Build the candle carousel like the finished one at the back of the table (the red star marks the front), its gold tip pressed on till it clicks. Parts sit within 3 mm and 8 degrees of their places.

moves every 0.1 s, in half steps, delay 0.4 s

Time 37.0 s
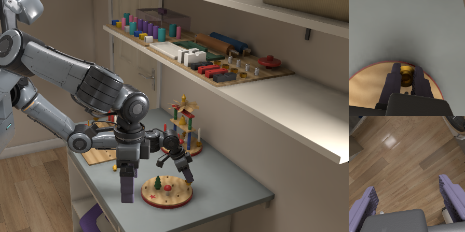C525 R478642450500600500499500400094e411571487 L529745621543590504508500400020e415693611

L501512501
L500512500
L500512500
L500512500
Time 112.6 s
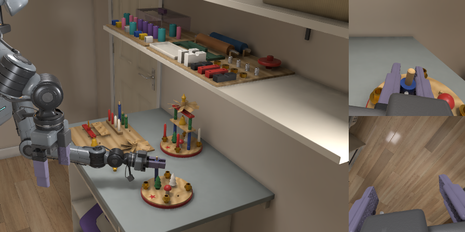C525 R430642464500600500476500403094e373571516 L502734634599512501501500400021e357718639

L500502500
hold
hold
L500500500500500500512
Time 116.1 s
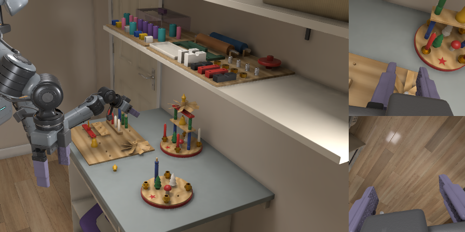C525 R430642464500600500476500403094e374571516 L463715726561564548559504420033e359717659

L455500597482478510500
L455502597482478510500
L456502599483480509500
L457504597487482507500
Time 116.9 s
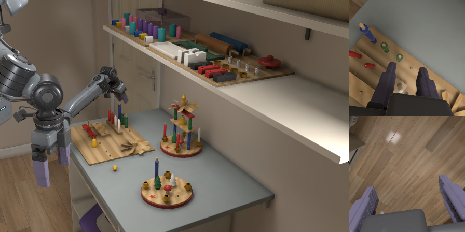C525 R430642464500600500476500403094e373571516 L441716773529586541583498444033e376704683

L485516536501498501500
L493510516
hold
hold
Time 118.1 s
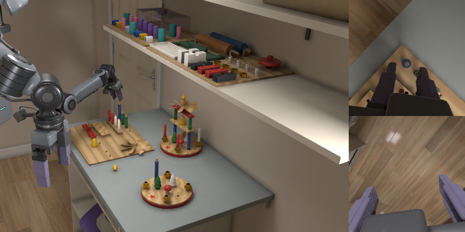C525 R430642464500600500476500403094e374571516 L432726799521590538588500452033e378691699

L505538513
L505530510
L504520507
hold
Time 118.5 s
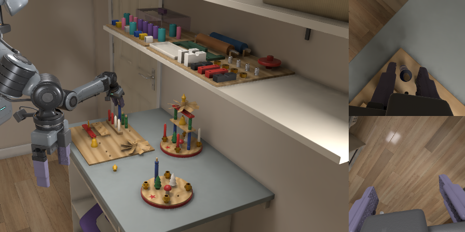C525 R430642464500600500476500403094e374571516 L434737802521590538587500451033e380688701

hold
L500500500500500500481
hold
L500500500
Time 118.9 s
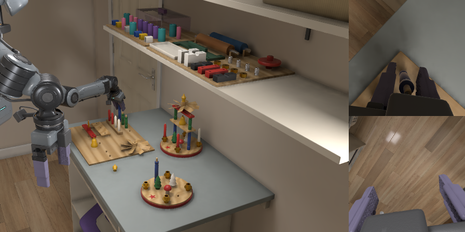C525 R430642464500600500476500403094e374571516 L435743804521590538587500451033e381685703

hold
hold
hold
hold
L500500500500500500496
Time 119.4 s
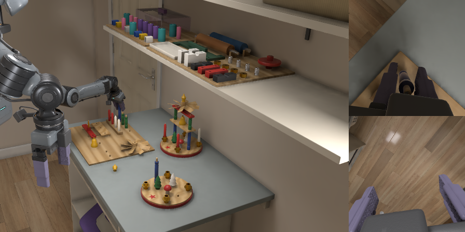C525 R430642464500600500476500403094e374571516 L435743804521590538587500451029e381685703

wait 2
L500482500
L500460500
L501436499
L504420493500502500500
L508414483500504500500
L512418473500504500500
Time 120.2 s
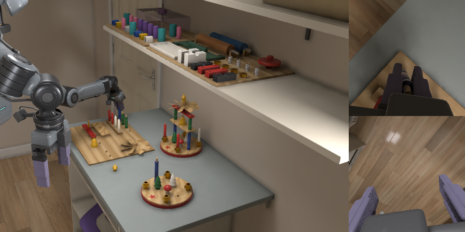C525 R430642464500600500476500403094e374571516 L435743804521590538587500451017e381685703

L516426463500506500500
L521436451501508501500
L527450437501510501500
L531460427501514499500
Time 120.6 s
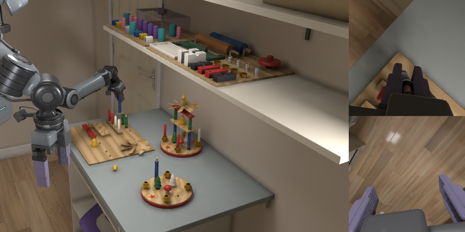C525 R430642464500600500476500403094e374571516 L435725802522590538587500450017e381686702

L536472416504516498500
L541482407506518497500
L544494401507520496500
L545500403510522495500
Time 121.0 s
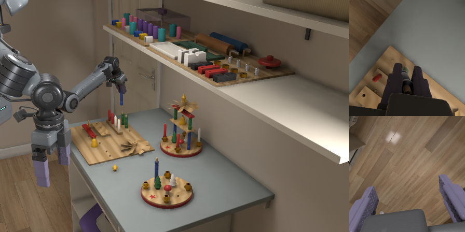C525 R430642464500600500476500403094e374571516 L440711791523590538584501445017e381690698

L544504401511522494500
L544502401511520491500
L545502400508520491500
L544502401507522493500
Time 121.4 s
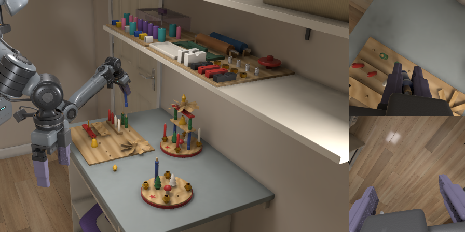C525 R430642464500600500476500403094e374571516 L449706771531587538576502435017e381699687

L544502401507522493500
L545502400505522491500
L545502400504522493500
L544502398503520494500
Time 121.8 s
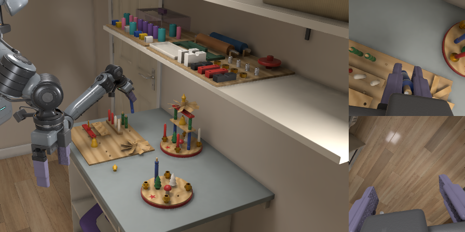C525 R430642464500600500476500403094e374571516 L458706749542582539564504424017e378707675

L541504398501520499500
L541504398500522500500
L542502397499522501500
L542502397496522504500
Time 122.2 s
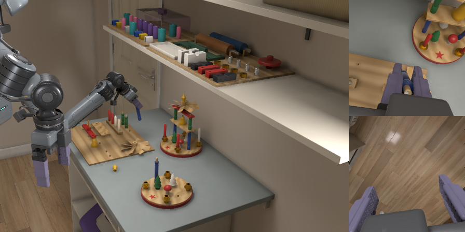C525 R430642464500600500476500403094e374571516 L469707726552577535551505414017e376712664

L541504398496522507500
L540504397496522507500
L540506397496522510500
L540504397496522513500
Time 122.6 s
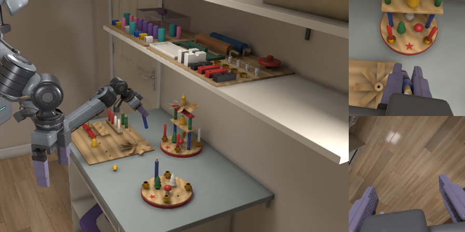C525 R430642464500600500476500403094e374571516 L478707703558577527536505407017e375713659

L538504399496522513500
L537504397497522511500
L537506397497520511500
L538506399497520511500
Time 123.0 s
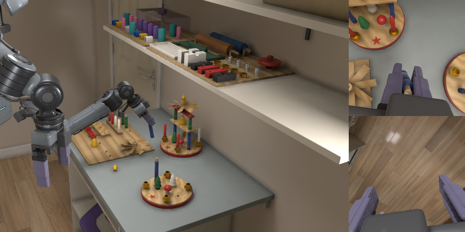C525 R430642464500600500476500403094e374571516 L487708681556581515520504402017e381711654

L538506399499522510500
L538506399500520508500
L538512399500518506500
L538518401500516503500
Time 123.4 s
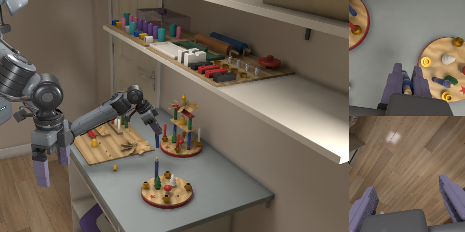C525 R430642464500600500476500403094e374571516 L495709658550587505504503400017e390707649

L536530404499512501500
L534538409496510502500
L530546421494508500500
L525548436
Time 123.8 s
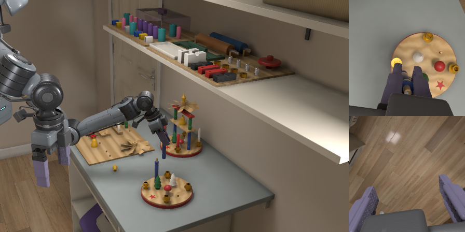C525 R430642464500600500476500403094e374571516 L504711635544590498488503401017e399701641

L517544459499502499500
L511532477
L504518490
hold
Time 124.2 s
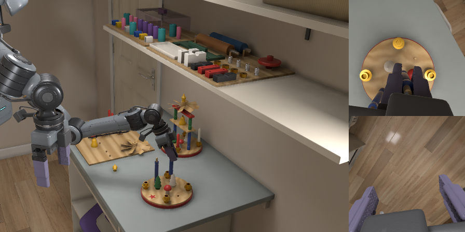C525 R431641464500600500476500403094e374571516 L512719615542590492480501402017e403697634

L500502500499500501500
hold
hold
L508512500
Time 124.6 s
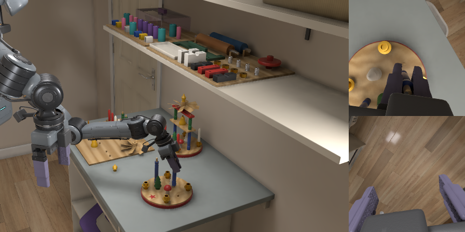C525 R430642464500600500476500403094e374571516 L514727608543590491479501402017e404695632

L517526497
L520534497
L520536497
L513532498
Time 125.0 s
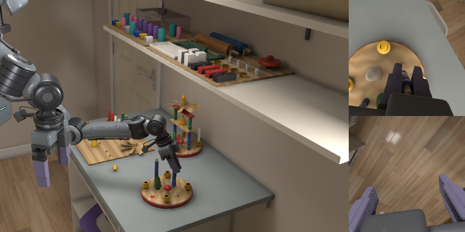C525 R430642464500600500476500403094e374571516 L514727608542590491479500402017e404695632

L507524498
L501520499
L500514500
L500514500
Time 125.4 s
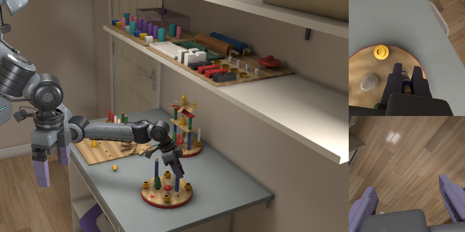C525 R430642464500600500476500403094e374571516 L518734607542590491479500402017e407692631

L499512501
L500506500
L500502500
hold
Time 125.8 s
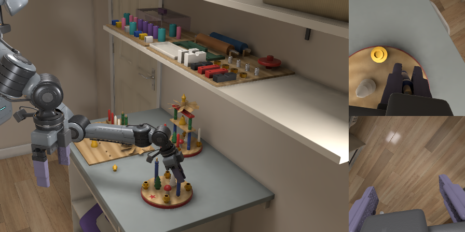C525 R430642464500600500476500403094e374571516 L519738607542590491479500402017e408692631

hold
L500500500500500500513
hold
hold
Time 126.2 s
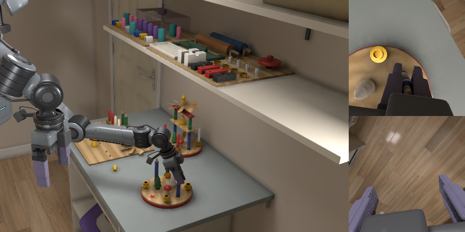C525 R430642464500600500476500403094e374571516 L519740607542590491479500402017e408692631

hold
hold
L500500500
L500490500
L500470500
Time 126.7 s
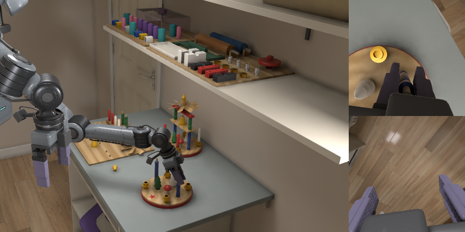C525 R430642464500600500476500403094e374571516 L519740607542590491479500402030e408692631

L500446500
L500428500
L497426506
L491440519
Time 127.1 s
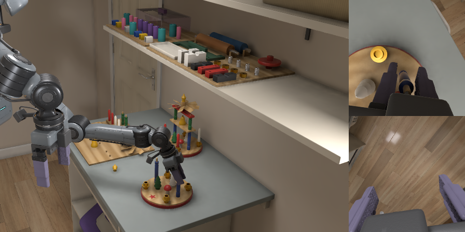C525 R430642464500600500476500403094e374571516 L519738607542590491479500402030e408692631

L480458542503498500500
L465476569503494500500
L454488586501490501500
L450498596501488501500
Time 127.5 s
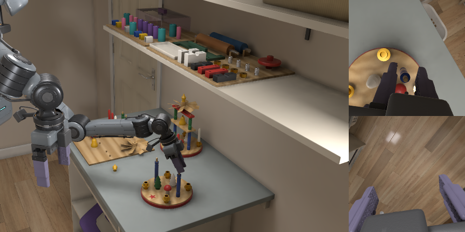C525 R431641464500600500476500403094e373571516 L519723608542590491479500402030e408691631

L450502596500484500500
L450506596497478500500
L450508596497476500500
L450510596499476501500
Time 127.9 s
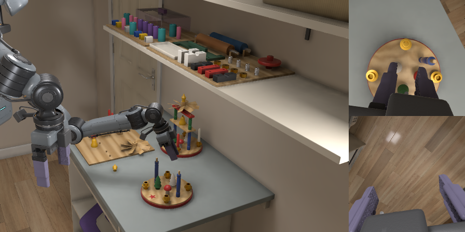C525 R430642464500600500476500403094e374571516 L510718624543590495485501401030e403697637

L450510596499476501500
L452508598499476499500
L452508598499476499500
L449510598499474501500
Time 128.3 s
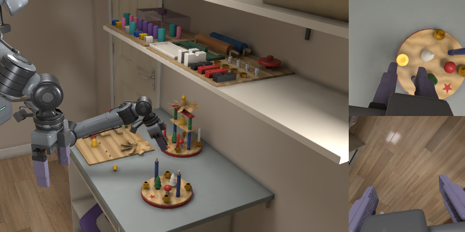C525 R430642464500600500476500403094e374571516 L501719643543590499499500400030e393705644

L449508598499474501500
L450508596500476500500
L450508596500476500500
L450508596500476500500
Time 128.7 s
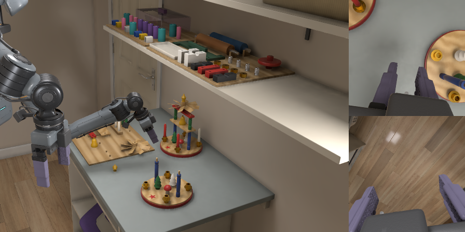C525 R430642464500600500476500403094e374571516 L488721668543590507519498402030e384710650

L449508598500476500500
L449510598500474500500
L449510598500474500500
L450508596500476500500
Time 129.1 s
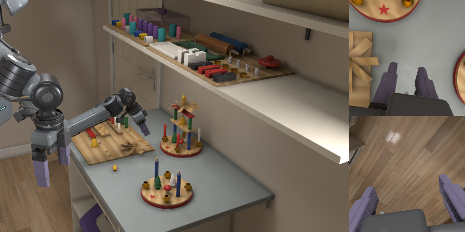C525 R430642464500600500476500403094e373571516 L477723689541590514538497407030e378713655

L449508595500476500500
L447508596500474500500
L449508598500476500500
L449510598500476500500
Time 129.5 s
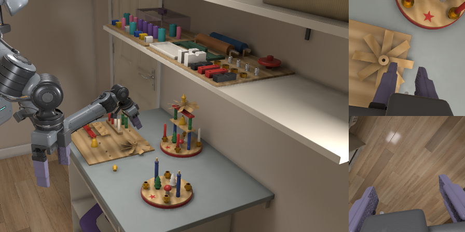C525 R430642464500600500476500403094e373571516 L465725711538590521555496416030e373714659

L449514595501478501500
L449516595503482500500
L452520589504488501500
L457522580504492504500
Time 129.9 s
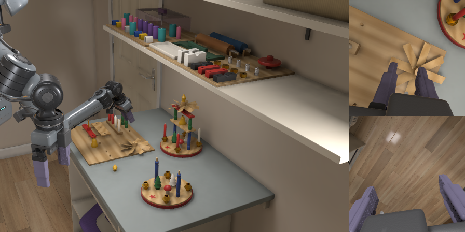C525 R430642464500600500476500403094e373571516 L455727730534590526568496426030e371713664

L465522563503494503500
L474518545503496503500
L486514523
L496506510
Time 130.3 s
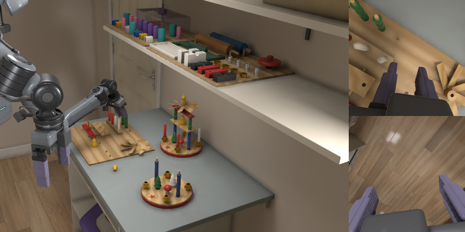C525 R430642464500600500476500403094e374571516 L444731751530590532577497436030e371712670

hold
hold
hold
L497518500
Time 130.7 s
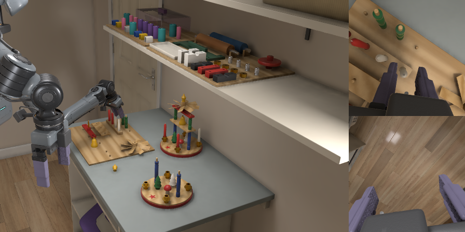C525 R430642464500600500476500403094e374571516 L438735761527590534579500439030e370710673

L496536499
L497546497
L499546499
L500536500
L500524500
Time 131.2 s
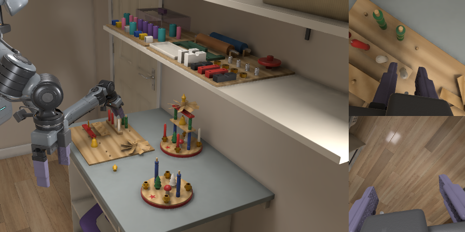C525 R430642464500600500476500403094e374571516 L438736762527590534579500439030e370711673

L500512500
hold
L500500500
L500500500500500500480
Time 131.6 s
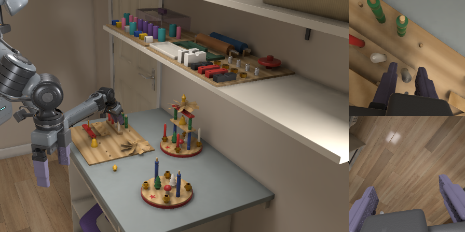C525 R430642464500600500476500403094e374571516 L437746761527590534579500439030e370712671

hold
hold
hold
hold
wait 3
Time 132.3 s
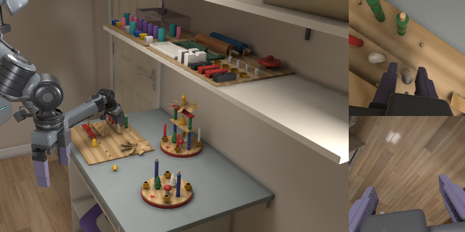C525 R430642464500600500476500403094e374571516 L437748761527590534579500439030e370712670

L500500500500500500497
L500500500500500500497
L500500500500500500497
L500500500500500500497
L500500500500500500497
L500490500500500500497
L500474500500500500497
L503458497500500500497
L508450491500502500497
L518452473499502499497
